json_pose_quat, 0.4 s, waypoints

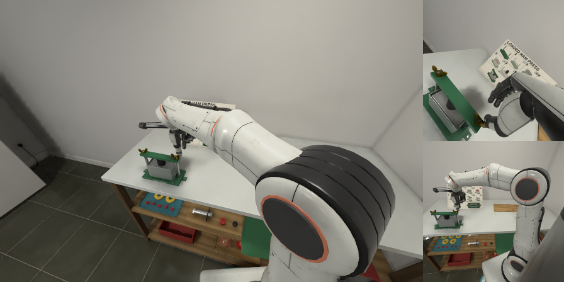R 595 276 167, 0 1 -100, 100 -1 0, 31, tips 23 42 176, 34 95 178, 9 95 178, -14 57 94, -30 55 85. Base. Camera 29 153 625, 81 -4 -59, -5 -100 0
{"arm": {"position": [0.595, 0.276, 0.167], "rotation": [0.004, -0.711, -0.703, -0.003], "gripper": 0.031, "thumb": [0.023, 0.042, 0.176], "index": [0.034, 0.095, 0.178], "middle": [0.009, 0.095, 0.178], "ring": [-0.014, 0.057, 0.094], "little": [-0.030, 0.055, 0.085]}, "base": [0.000, 0.000, 0.000]}

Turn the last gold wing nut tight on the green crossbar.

{"arm": {"position": [0.567, 0.298, 0.166], "rotation": [0.001, -0.721, -0.692, -0.002], "gripper": 0.036, "thumb": [0.019, 0.038, 0.176], "ring": [-0.014, 0.058, 0.093]}}
